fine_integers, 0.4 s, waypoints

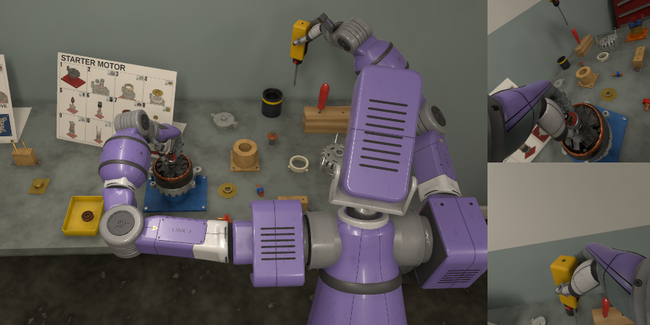R 690 60 427, 33 63 -71, 93 -34 13, 34, tips 24 28 127, 21 79 127, 3 75 128, -13 71 123. L 470 442 177, 0 0 -100, -81 58 0, 27, tips 15 -24 125, 24 -66 125, 6 -66 124, -10 -43 56. Base. Camera -467 290 1151, 68 -4 -73, -4 -100 2
69003,5968,42750,-21122,-15670,-9800,3435,2369,2770,12666,2054,7890,12661,288,7521,12761,-1293,7146,12322,47026,44193,17665,14323,-27933,-4,2676,1511,-2430,12453,2372,-6602,12530,600,-6609,12445,-994,-4276,5561,0,0,0

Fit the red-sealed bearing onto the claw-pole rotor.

69007,5949,42812,-21122,-15673,-9809,1967,1856,6737,11062,2103,6242,12430,394,6151,12419,-1240,6051,12112,47023,44201,17089,14324,-27944,-3,1214,1709,-4702,11826,2141,-5258,12159,589,-5764,12059,-991,-4249,5598,-2,-6,1
